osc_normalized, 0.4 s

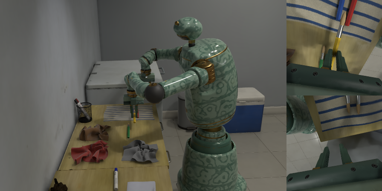R 390 -208 831, 0 -1 -100, 100 -1 0, 30. L 480 126 804, -1 0 -100, -100 1 1, 13. Base. Camera 491 1752 1482, -4 -94 -33, -100 5 -3

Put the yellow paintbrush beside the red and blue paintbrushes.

[0.000, 0.000, 0.000, 0.000, 0.000, 0.000, 0.45, -0.017, -0.463, 0.007, 0.000, 0.000, 0.000, 0.83, 0.000, 0.000, 0.000]
